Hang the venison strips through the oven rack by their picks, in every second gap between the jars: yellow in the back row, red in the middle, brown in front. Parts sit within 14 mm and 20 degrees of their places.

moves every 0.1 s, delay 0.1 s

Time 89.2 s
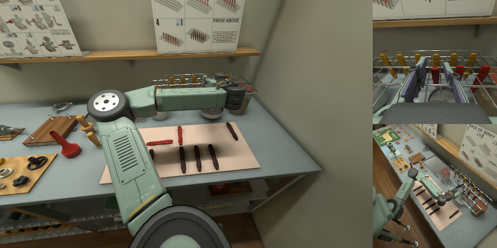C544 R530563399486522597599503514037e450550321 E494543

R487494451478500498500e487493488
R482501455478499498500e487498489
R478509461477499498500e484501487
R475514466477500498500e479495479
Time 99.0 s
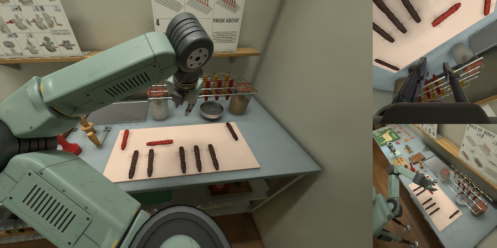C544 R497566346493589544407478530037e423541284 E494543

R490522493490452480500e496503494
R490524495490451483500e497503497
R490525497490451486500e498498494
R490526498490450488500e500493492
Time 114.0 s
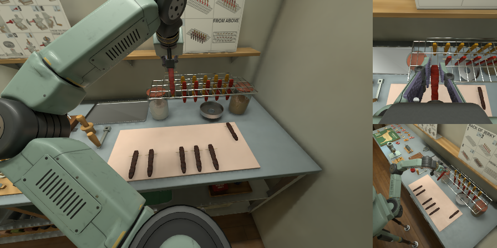C544 R485540383493574567599500511019e429537291 E494543

hold
R499499510505500501500
R498497521512500502500e497514508
R497497529516500503500e495524513
R496497532518500503500e495523510
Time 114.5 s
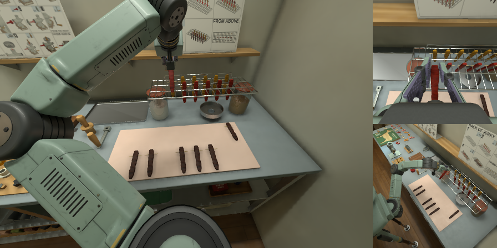C544 R485539389492566575599500511019e428540292 E494543

R496498532519500503500
R497500531520500503500
R497506530520500502500
R497513525519500502500e491523499
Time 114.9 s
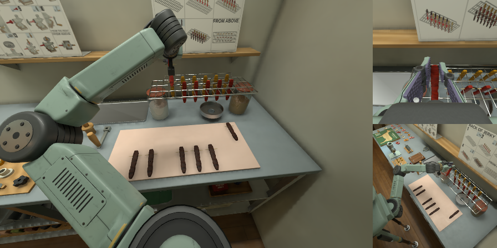C544 R483538403489543590599502511019e426548296 E494543

R498525510515500502500e488524493
R501535494510500501500
R502538485507500501500
R502538483505501501500
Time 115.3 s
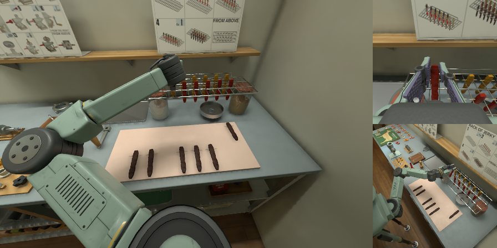C544 R483550405488524596599501512019e422559294 E494543

R501532486504500500500
R501527490503500500500
R501519494
R500512497
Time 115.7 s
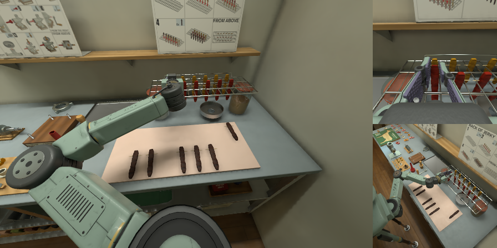C544 R484563399489518598599501511019e418569290 E494543

R500505499
R500502500
hold
hold
R500500500501500500518
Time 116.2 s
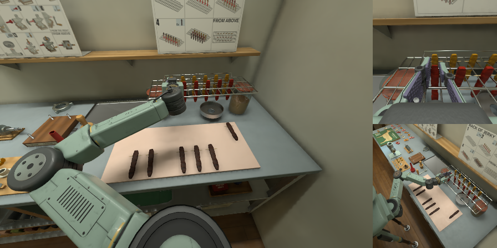C544 R484566399489518598599501511019e417571289 E494543

hold
hold
hold
hold
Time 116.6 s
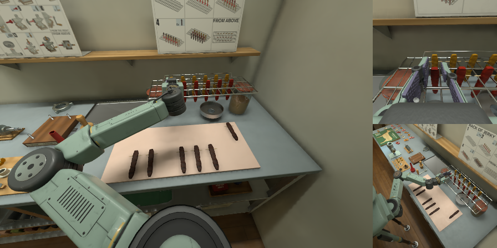C544 R484566399489517598599501511032e417572289 E494543

hold
R500498498499500500500
R500493486495500499500
R499488472490500499500e496479486
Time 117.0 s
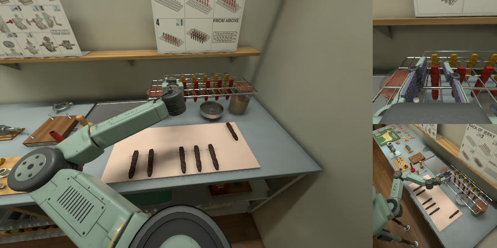C544 R484565399489518598599501511037e417571289 E494543

R496487457484500498500e494473477
R492489446478500497500e493470469
R488495443476500498500e494475467
R484501445475500498500e494484469
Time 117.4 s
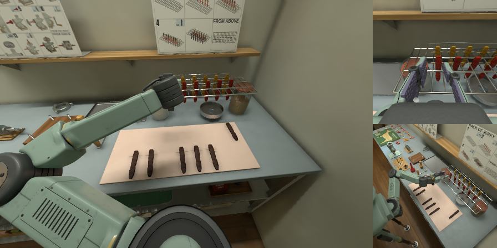C544 R482561381490539591599501511037e414561279 E494543

R480507449475500497500
R477512451474500497500
R474519455474500497500
R471524460475501497500
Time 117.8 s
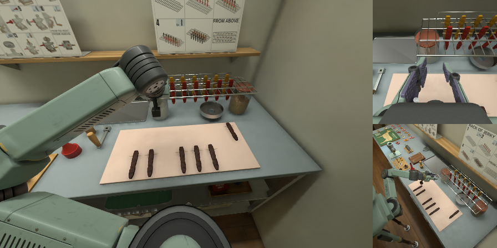C544 R473563358492570571599501510037e412557265 E494543

R467530464474501497500
R466536467474500497500e499498475
R467544471474500498500e500496478
R468549475474500498500e501492481
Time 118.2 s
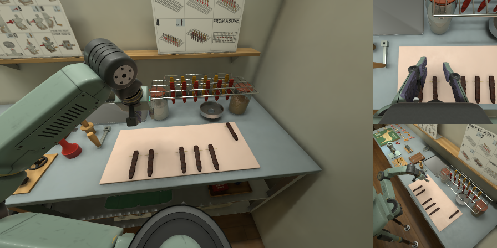C544 R460575342496591542600501508037e410559255 E494543

R473552481477500497500e501496490
R478550486480499498500
R486540491485500499500
R493529495490500499500
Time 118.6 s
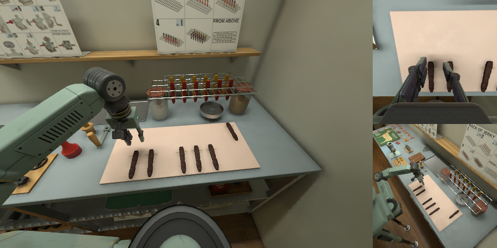C544 R448597334499600509600500509037e410559250 E494543

R497513498
R499504500
hold
hold
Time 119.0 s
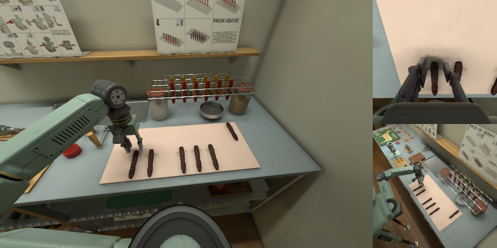C544 R446605333500600500600500509037e409562252 E494543

hold
R499506500499499500500
R499513500
R499514500500499500500
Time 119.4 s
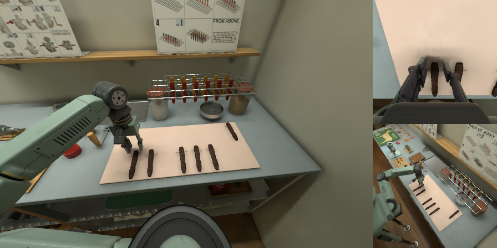C544 R446607333500600499600500509037e409562252 E494543

R500509500
R500504500
hold
hold
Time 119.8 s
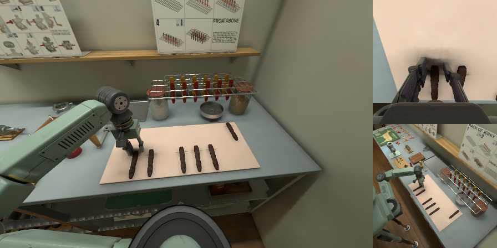C544 R446610333500600500600500510037e409564252 E494543

R500500500500500500473
hold
hold
hold
hold
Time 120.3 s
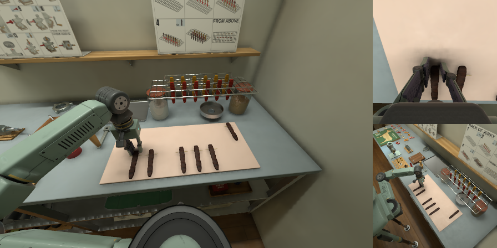C544 R446610333500600500600500510021e409564252 E494543

hold
R500498500
R501487501502500501500
R504474503505500501500
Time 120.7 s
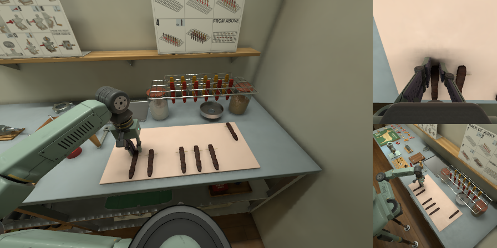C544 R446609333500600500600500510019e409564252 E494543

R510461507508500501500
R517453512510500501500
R523450517512500501500
R526451520513500501500
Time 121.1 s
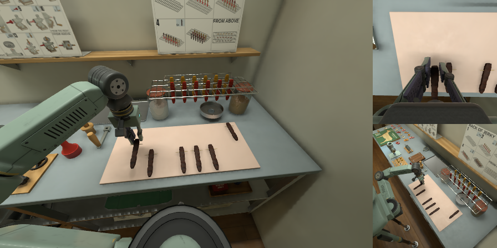C544 R451592337498599513599501510019e410557252 E494543

R528453523514500501500e509474514
R530455526514500501500
R531456528514500501500
R530457529514500501500
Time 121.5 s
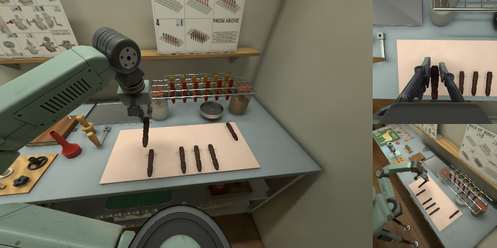C544 R464571347496594533599501511019e414546259 E494543

R530458531514500501500e513482526
R528460534514500502500e512491534
R526462537514500502500e513496539
R524464541514500501500e515498541
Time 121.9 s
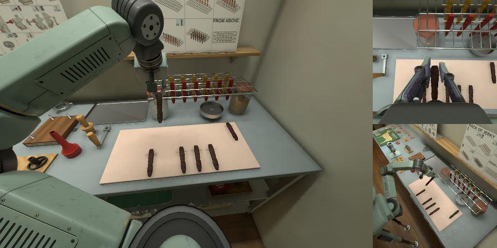C544 R477553361494586551599501511019e420538271 E494543

R520471542512500501500e516495534
R515477541510500501500e515499531
R509485532508500501500e511507528
R504492523506500501500e506508519
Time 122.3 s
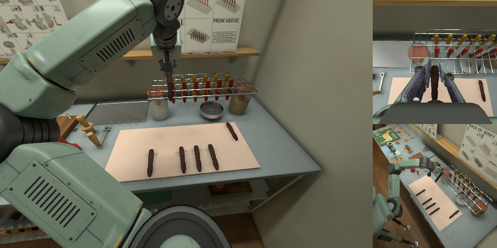C544 R485541378493577563599500511019e427536287 E494543

R501497513
hold
R500500500
hold
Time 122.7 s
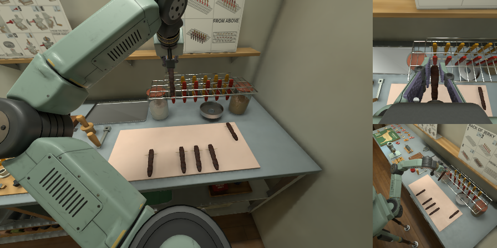C544 R485540383493574567599500511019e429538292 E494543

hold
R499499507506501501500
R498499514512501502500
R498499517516500502500
R498501518518500502500
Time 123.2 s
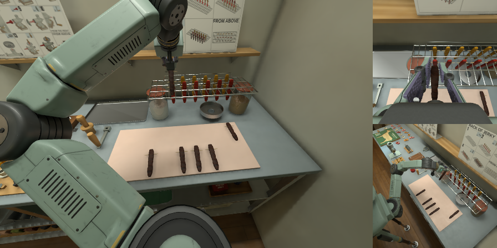C544 R485539385492568573599501510019e428540291 E494543

R498505517519501503500
R499511513519501503500
R501522500516501502500e484528490
R501533488514500501500e482534487
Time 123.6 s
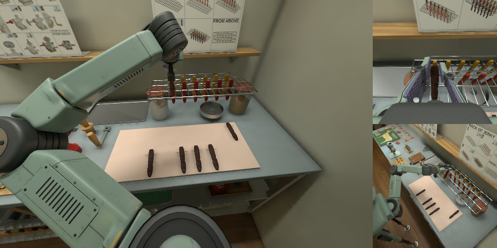C544 R484542393490546588599502510019e423547289 E494543

R501537482513500501500
R502535482513501502500
R503532485511500501500
R502526490508500500500
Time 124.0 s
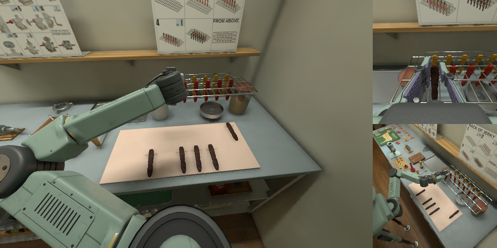C544 R485557386490526596600502510019e415562282 E494543

R501519494504500501500
R500511497502500500500
R500505499
R500502500500500500500
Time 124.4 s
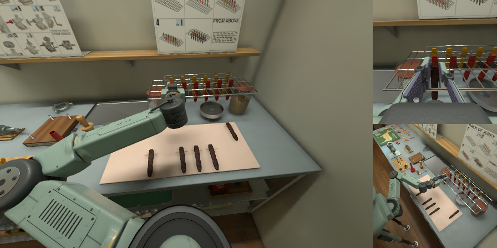C544 R486565383490518598599501510019e413570280 E494543

hold
hold
R500500500500500500518
hold
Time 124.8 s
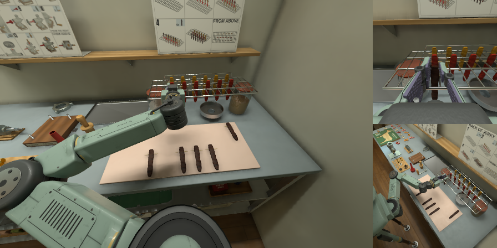C544 R486565383490518598599501510019e413570280 E494543

hold
hold
hold
hold
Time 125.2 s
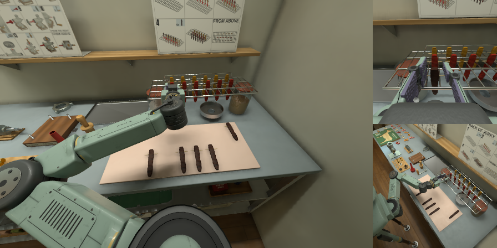C544 R486565383490518598599501510037e413570280 E494543

R500497493497500500500
R500490481492500499500
R499486470487500498500e500476486
R497487463481500498500e500472482
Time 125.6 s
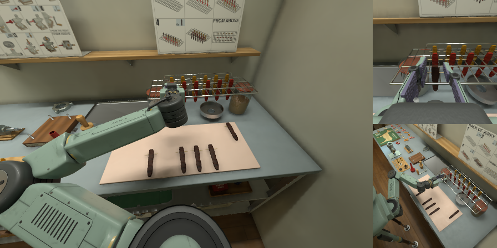C544 R485563377490525596599501510037e413566278 E494543

R493492461477499497500e500474481
R490498463476499497500e500480483
R488504465475500496500e501486486
R487509469475500496500e500491489
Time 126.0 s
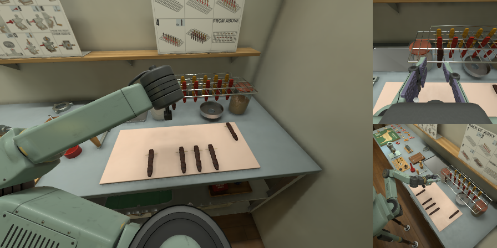C544 R482560361491556583599501510037e413556270 E494543

R484515471475499497500e499495491
R482521472475499497500
R480527472475499497500
R480532475475499497500
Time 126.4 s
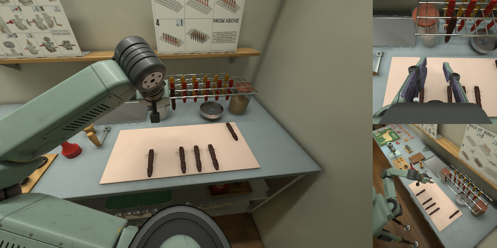C544 R475568348494582557599500511037e412555265 E494543

R479539477475499497500e499497486
R480545479475499497500e499494484
R481550481476499497500e501491487
R484552486478499497500e500498497
